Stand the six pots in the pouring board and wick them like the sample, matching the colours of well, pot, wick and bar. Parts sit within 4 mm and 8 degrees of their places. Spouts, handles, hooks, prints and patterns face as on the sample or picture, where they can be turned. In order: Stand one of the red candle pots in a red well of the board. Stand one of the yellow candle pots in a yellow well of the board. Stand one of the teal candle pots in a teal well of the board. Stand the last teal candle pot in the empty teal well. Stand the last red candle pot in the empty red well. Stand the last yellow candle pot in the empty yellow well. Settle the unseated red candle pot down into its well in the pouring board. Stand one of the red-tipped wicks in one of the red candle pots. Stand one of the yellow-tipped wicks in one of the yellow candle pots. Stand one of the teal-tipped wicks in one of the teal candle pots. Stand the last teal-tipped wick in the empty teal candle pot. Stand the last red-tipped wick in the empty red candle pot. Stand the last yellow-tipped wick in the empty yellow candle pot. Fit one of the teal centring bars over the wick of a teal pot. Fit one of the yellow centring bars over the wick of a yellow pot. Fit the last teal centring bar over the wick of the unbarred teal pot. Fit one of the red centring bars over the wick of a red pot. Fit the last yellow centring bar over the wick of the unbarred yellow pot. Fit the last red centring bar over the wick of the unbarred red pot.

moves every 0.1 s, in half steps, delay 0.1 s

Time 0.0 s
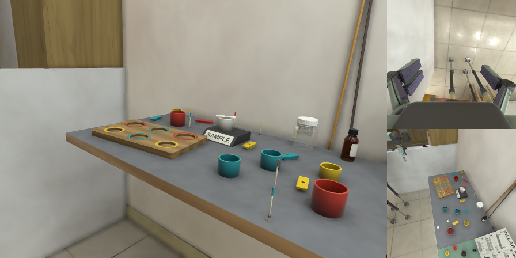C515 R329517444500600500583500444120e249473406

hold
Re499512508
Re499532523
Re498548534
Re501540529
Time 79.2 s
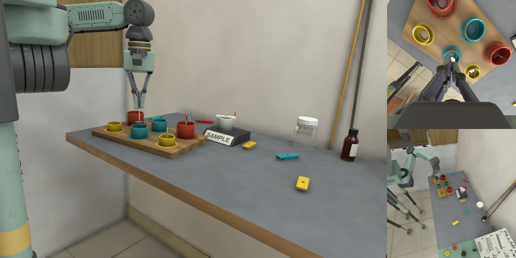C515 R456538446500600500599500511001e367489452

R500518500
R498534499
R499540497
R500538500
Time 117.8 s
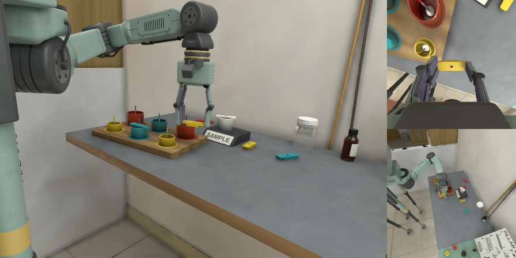C515 R495542421501600500595499470059e422494470

R435504539502532501500e409490493
R436506538502526501500e410498491
R451510529499516502500
R470514520499508502500
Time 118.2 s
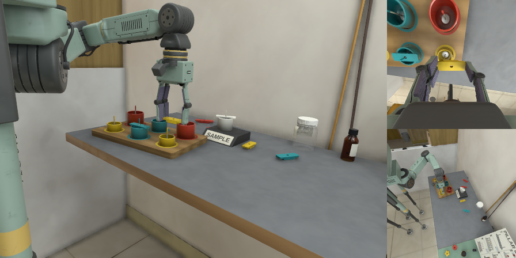C515 R482543429501600500586499450059e403495469

R485510509
R497502503
hold
hold
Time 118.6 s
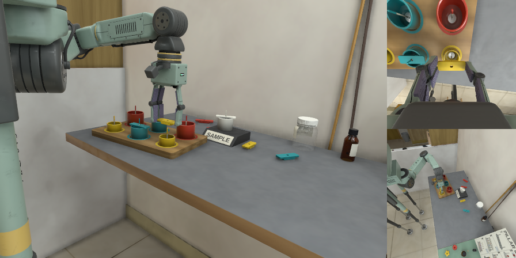C515 R479545431500600500585500448059e398497468

R500516500
R500530500
R500534500
R500532500
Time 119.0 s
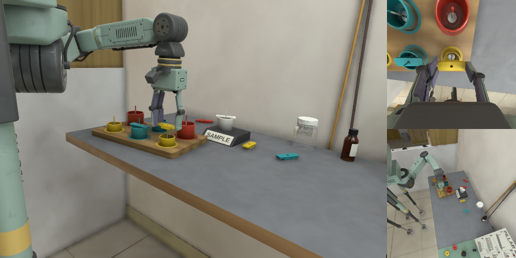C515 R479549431500600500585500448059e398499468

R500526500
R500522500
R500516500
R500510500
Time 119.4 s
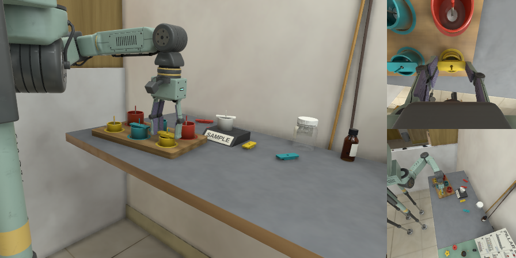C515 R479554431500600500585500448059e397502468

R500504500
hold
hold
R500502500500500500511
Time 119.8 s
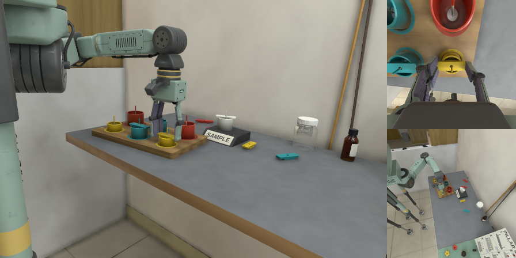C515 R479555431500600500585500448059e397503468

hold
hold
hold
hold
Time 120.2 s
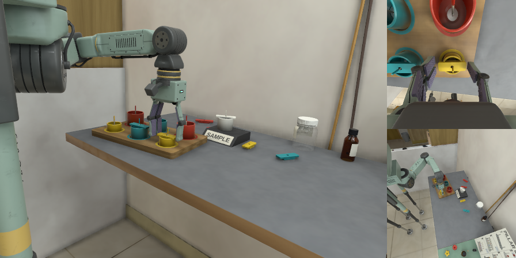C515 R479556431500600500585500448071e397503468

hold
hold
R500480500
R504460500500500500511
R525448498500498500500
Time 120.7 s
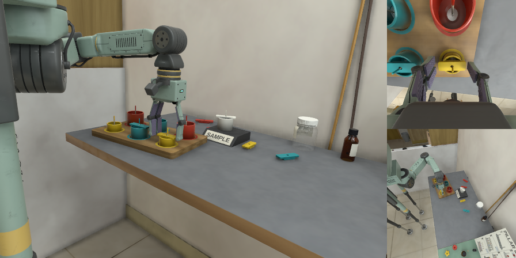C515 R479554431500600500585500448071e397502468

R550450495500492500500
R579464495500482500500
R596484494500472500500
R608496492500466500500
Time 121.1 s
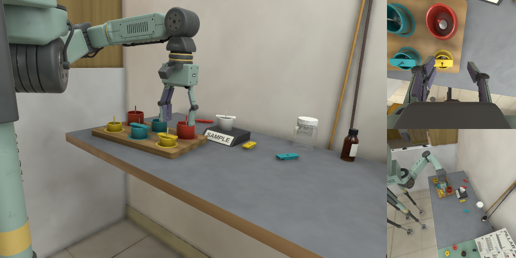C515 R489544430500600500589500454072e409495469

R611500491501464498500
R611502491501464498500
R610504493501464498500
R610506493501462498500
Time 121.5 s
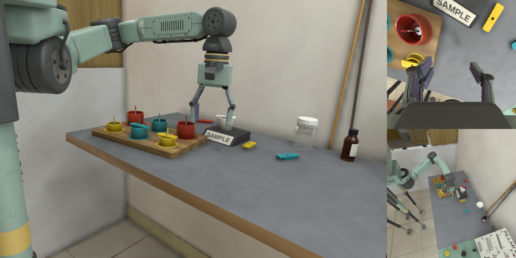C515 R512543429499600500598501478082e432490468

R610508493501462498500
R607512494501464498500
R607514494501464498500
R605520493501464498500
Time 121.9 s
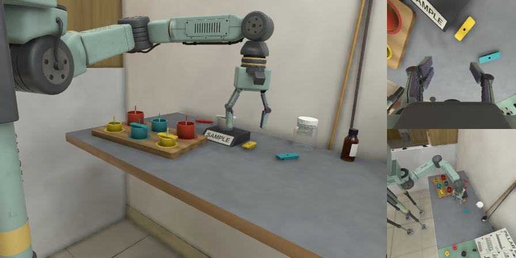C515 R536545427499600499600501506082e453489461

R602528492501466498500
R590536493502472496500
R573542497502478496500
R544540499501488498500
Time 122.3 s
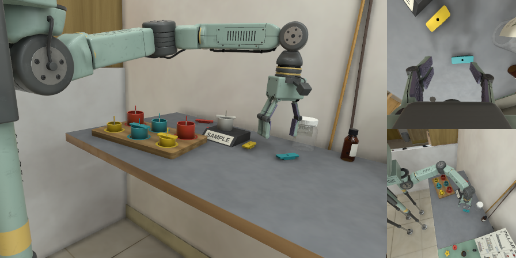C515 R558550426499600499595501530082e472492451

R523536501
R507522503
hold
R500502500
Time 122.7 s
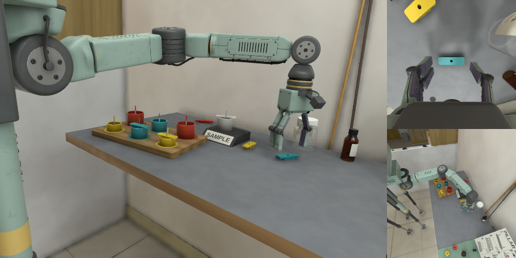C515 R565557426500600499594501535082e477496448

hold
R500504500
R500514500500502500500
R500524500500504500500
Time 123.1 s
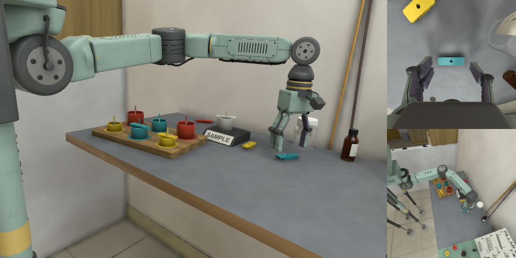C515 R565557426500600500594500535081e477496448

R500526500
R500524500
R499518502
R500512500502500501479
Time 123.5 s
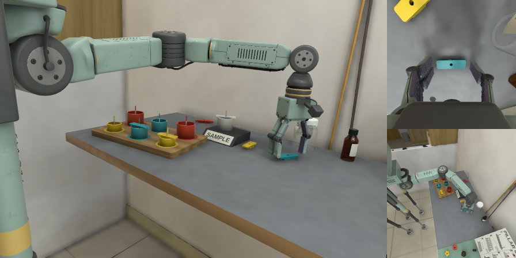C515 R565563426500600500594500533082e477499448

R500504500500498500500
R500500500500494500500
hold
hold
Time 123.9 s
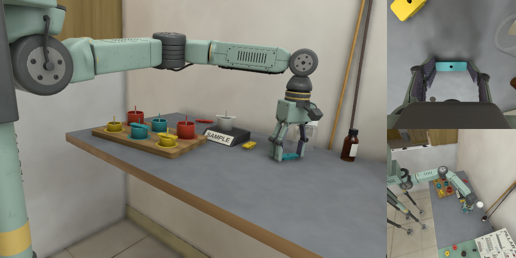C515 R564564426500600500594500535067e477500448

hold
R498480499
R493456501500502500494
R476434509500506500500
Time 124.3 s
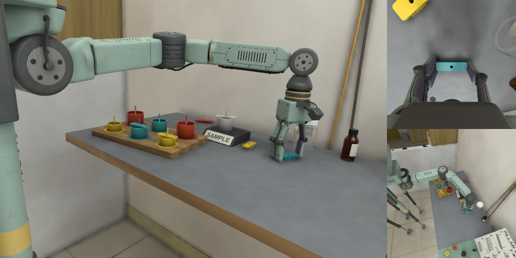C515 R564563426500600500593500536066e477499448

R456424520500512500500
R433428530500522500500
R417440536499528502500
R406454540499530502500
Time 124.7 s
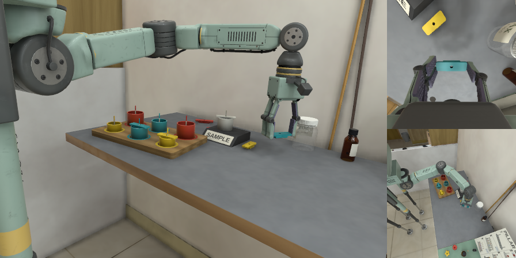C515 R555548430501600501596499527065e468491454

R400466544499530502500
R398476543499530502500
R396480544499530502500
R395486546499530502500
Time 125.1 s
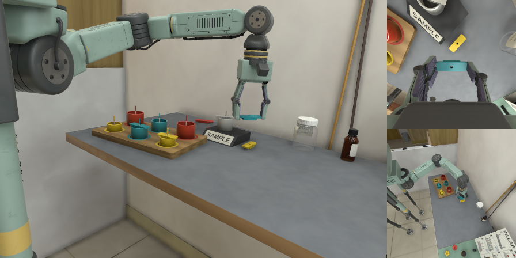C515 R534539438501600501600499504065e447487463

R395490546498530504500
R398492545498530504500
R395494546499532502500
R395498546499530502500
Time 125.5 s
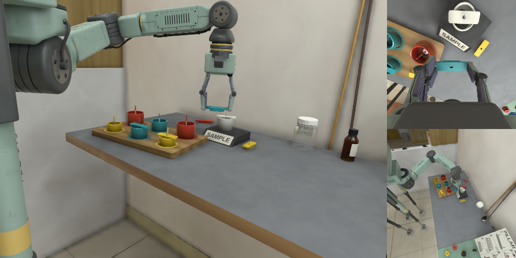C515 R511536448500600500598500482065e424488468

R395500546499530502500e389506493
R396502544499530502500e385496483
R396506544501528503500e391506479
R406514542501522503500e407522479
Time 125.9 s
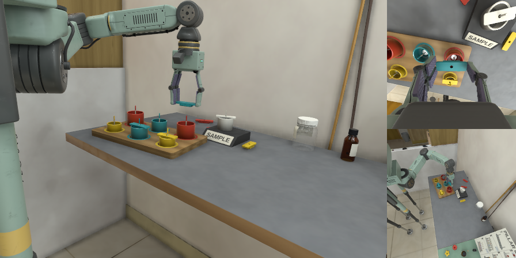C515 R488536457501600500591499460065e399489467

R419522537499516502500e420528478
R446526524
R470528513500504500500
R488520503
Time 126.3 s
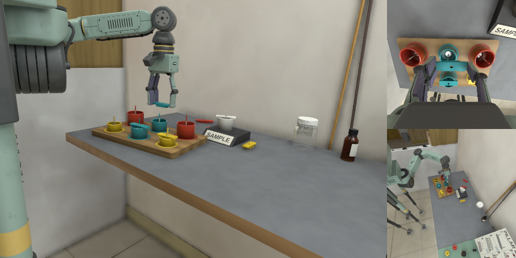C515 R471540465500600500586500449065e382494462

R497506501
hold
hold
R499514502
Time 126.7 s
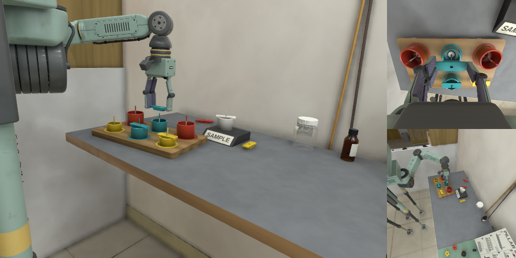C515 R469543465500600500585500448065e380496461

R499528502
R500536500
R500534500
R500528500
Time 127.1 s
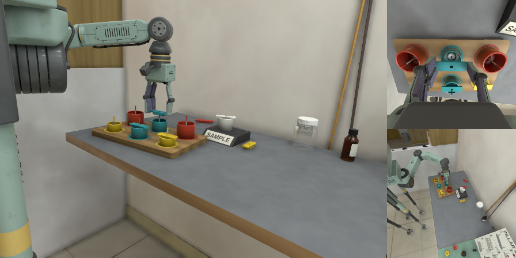C515 R469548465500600500585500448065e379499462

R500522500
R500514500
R500510500
hold
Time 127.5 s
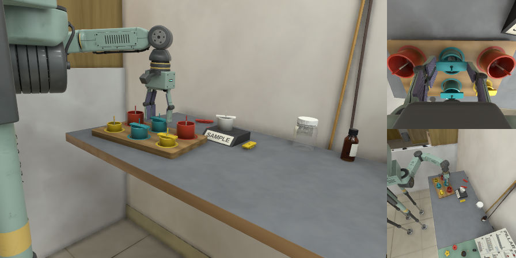C515 R469553465500600500585500448065e379501462

hold
R500502500500500500511
hold
hold
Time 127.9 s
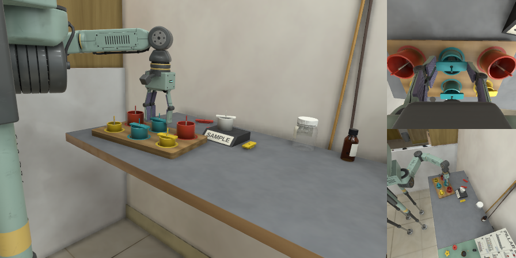C515 R469553465500600500585500448066e379501462

hold
hold
hold
R500478500
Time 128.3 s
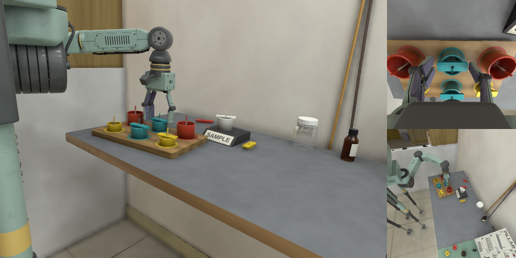C515 R469553465500600500585500448077e379501462

R503458503500498500511
R517448521500496500500
R536448542500494500500
R555466565499488502500
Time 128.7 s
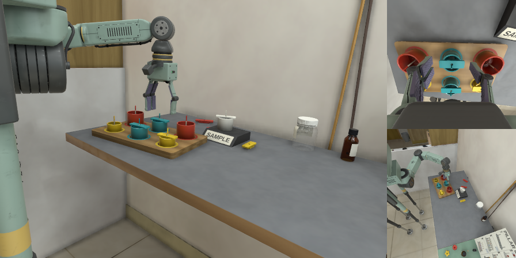C515 R471544469500600500586500450084e381497462

R568486580500480500500
R572500586500478500500
R573506588502476501500
R572510586503476499500
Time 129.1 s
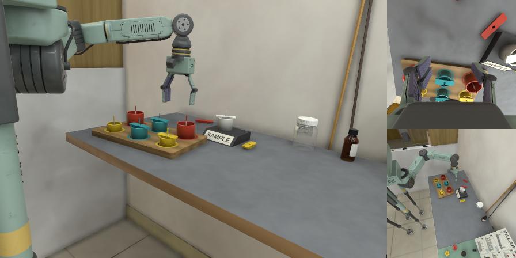C515 R486541486499600499593500462088e397494467

R572516586503476499500
R571524587503476499500
R569534582503478499500
R557548570503482499500
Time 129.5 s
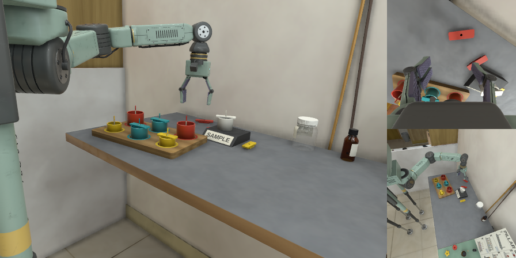C515 R501545505499600499598500479088e417495470

R546558555503484499500
R527552533504490500500
R513540515
R502522505503498499500
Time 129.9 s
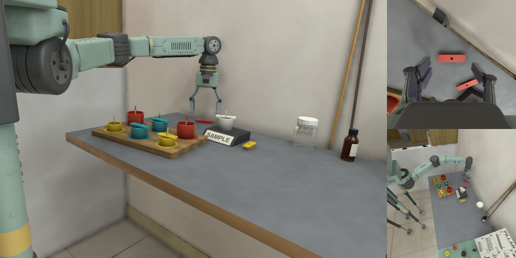C515 R509556515499600499599501489088e431500470

hold
hold
hold
R500514500500504500500
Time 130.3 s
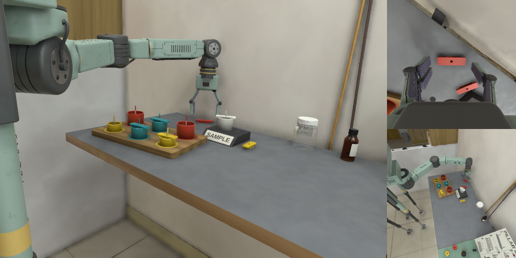C515 R509557515500600500599500489088e431502470

R500526500500506500500
R500530500
R500524500
R500516500
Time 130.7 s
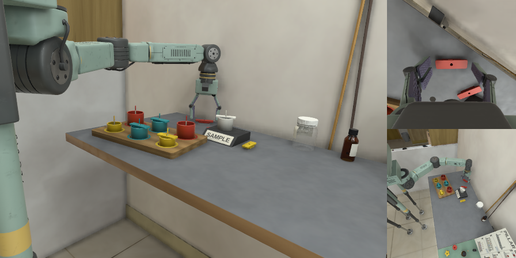C515 R509562515500600500599500487088e431504470

R500510500500500500479
R500506500500498500500
R500502500500496500500
R500500500500496500500
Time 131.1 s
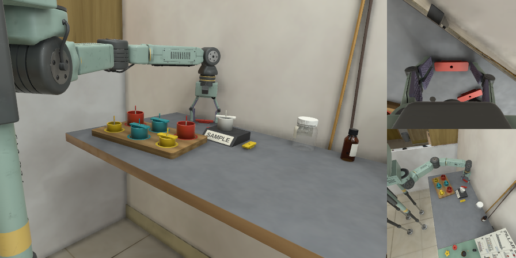C515 R509564515500600500599500488081e431505470

hold
hold
hold
R500500500500500500494
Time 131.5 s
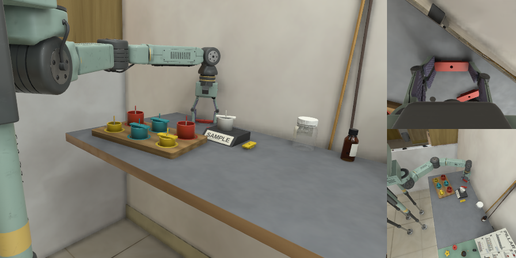C515 R509564515500600500599500489072e431505470

hold
hold
R499478497
R499456493500502500500
R494434478500508500500
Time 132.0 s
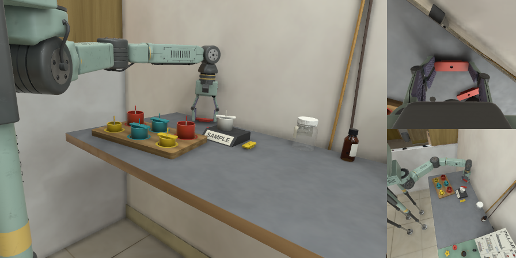C515 R509561515500600500599500489072e431504470

R487422460500512500500
R478426434500516500500
R476440415498520499500
R472456403497522501500
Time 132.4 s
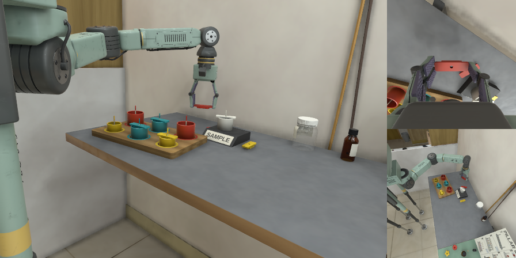C515 R506546504500600501598500479072e424496470

R469466395497522501500
R468476392497520501500
R468484392497520501500
R468490388497522501500
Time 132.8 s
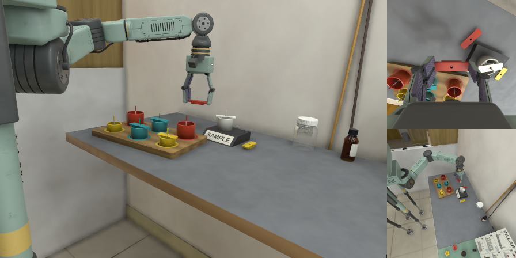C515 R500539481501600501593500464071e412492469

R469494391497522501500
R471498400497518501500
R474502410497514501500
R482510436497508501500
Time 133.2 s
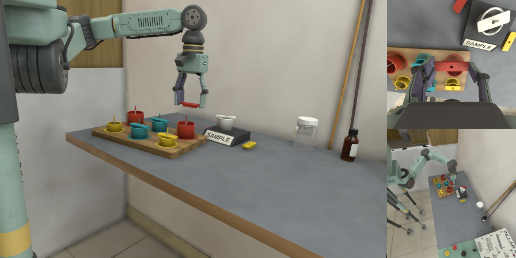C515 R493538458501600501587500450071e405490468

R490516463
R496512483
hold
hold
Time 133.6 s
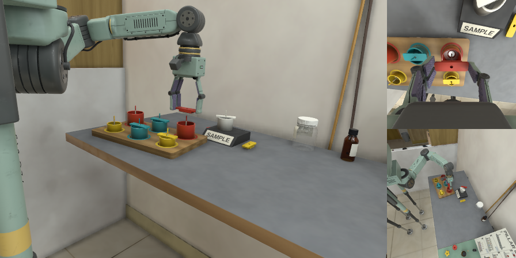C515 R492540451500600500586500449071e404491468

R500500500
R500504500
R500516500500502500500
R500528500
R500532500
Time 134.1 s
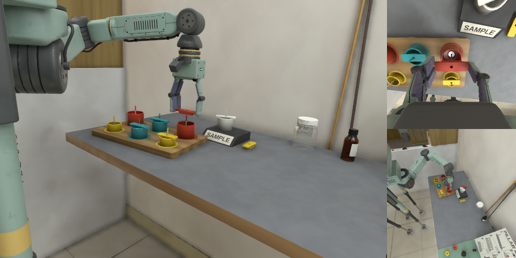C515 R492543451500600500585500448071e404492468

R500532500
R500528500
R500522500
R500516500
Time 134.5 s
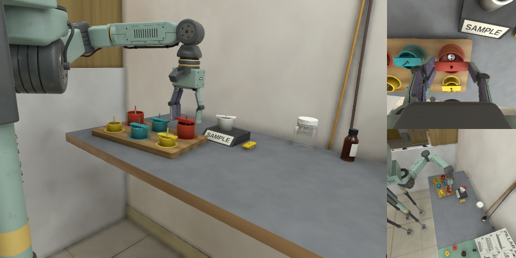C515 R492549451500600500585500448071e403495469

R500510500
hold
hold
R500502500500500500511
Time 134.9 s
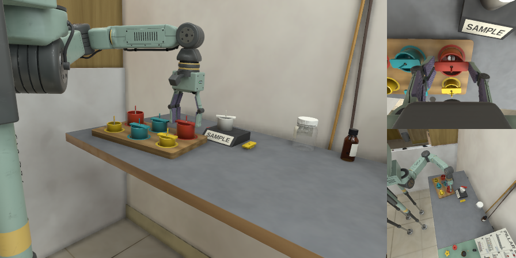C515 R492551451500600500585500448072e403496469

hold
hold
hold
hold
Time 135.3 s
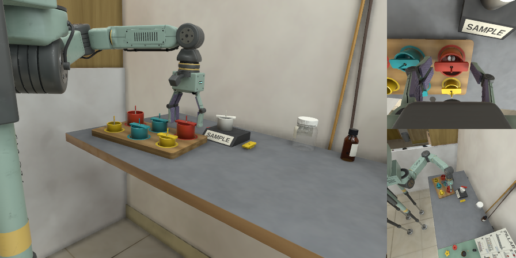C515 R492551451500600500585500448083e403496469

hold
R500480500
R503462499500498500493
R517450496500492500500
R535448495500486500500
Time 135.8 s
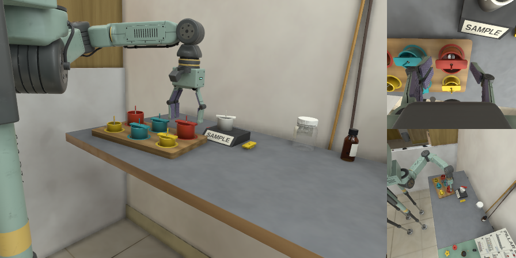C515 R492547451500600500586500448083e404494468

R543464497500476500500
R545486496500468500500
R546496494500464500500
R546500494500462500500
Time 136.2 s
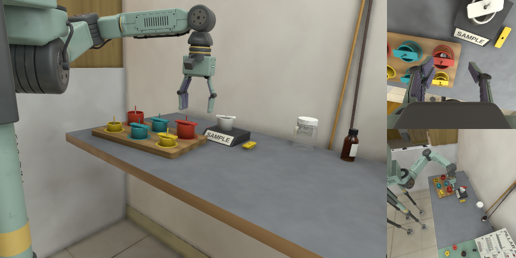C515 R500539450500600500593500464076e412488468

R544500495500464500500
R544502495501464498500
R546502494501464498500
R544502495500464500500
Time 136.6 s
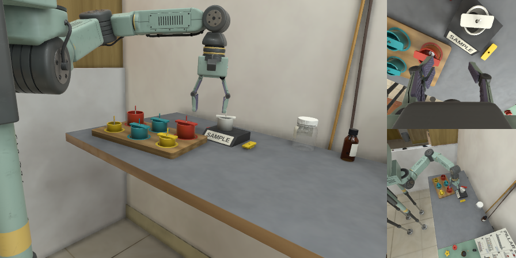C515 R510539449500600500600500491076e422485468

R544504495500462500500
R544506495501462498500
R544508495501464498500
R544508493501464498500
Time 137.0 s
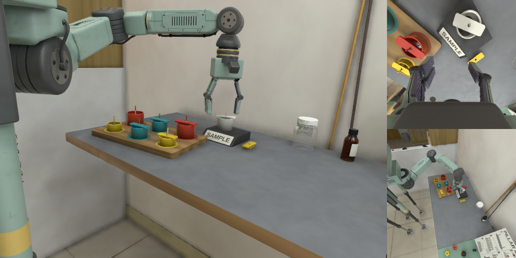C515 R520540448500600500598500519076e432484466

R542512494500466500500
R541512496500466500500
R541516496501464498500
R541520496501464498500
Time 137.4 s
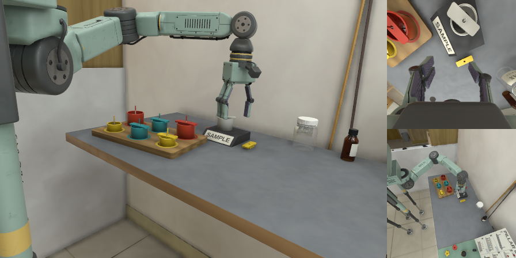C515 R529543447499600500589501545076e441484464

R537524496500464500500
R533528495500464500500
R530538496501464498500
R525544498501468498500
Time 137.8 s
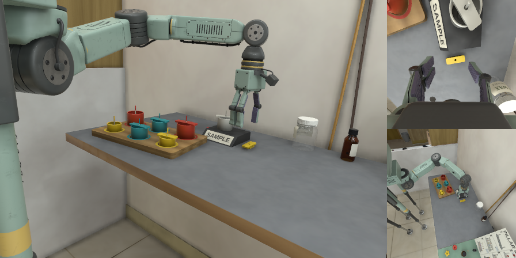C515 R538548446499600500573501568076e449485462

R516542498500480500500
R507532499500492500500
R503516499501496498500
hold
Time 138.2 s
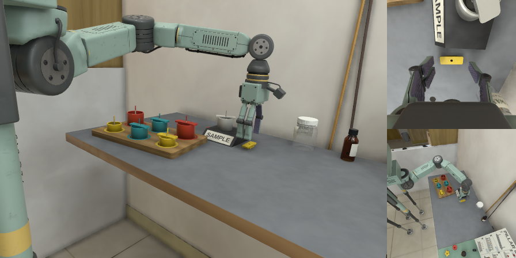C515 R541556446499600500561501579076e453489461

hold
hold
R499514502500498500500
R497526501500496500500
